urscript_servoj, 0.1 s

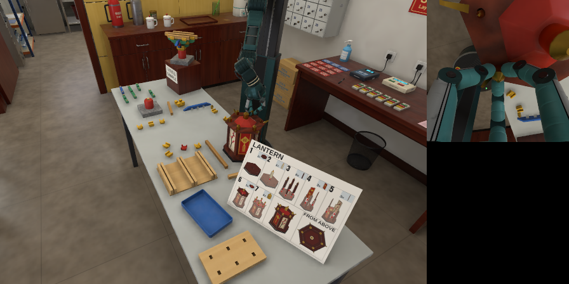R joints -19 44 67 41 -104 108, 546 236 210, -2 -1 -100, 26 -97 0, 11, tips 0 -13 150, 12 7 151, -13 7 151. Torso joints 747. Base. Camera 1599 638 896, -67 -40 -62, -53 85 2
servoj([-0.3357, 0.7639, 1.1710, 0.7190, -1.8165, 1.8781])
rq_move(236)
set_thumb([0.000, -0.013, 0.150])
set_index([0.012, 0.007, 0.151])
set_middle([-0.013, 0.007, 0.151])
set_torso([0.747])
set_base([0.000, 0.000, 0.0000])

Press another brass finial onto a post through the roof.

servoj([-0.3373, 0.7749, 1.1439, 0.7156, -1.8114, 1.8750])
rq_move(255)
set_thumb([0.000, -0.011, 0.149])
set_index([0.009, 0.005, 0.150])
set_middle([-0.010, 0.005, 0.150])
set_base([0.000, 0.000, 0.0002])
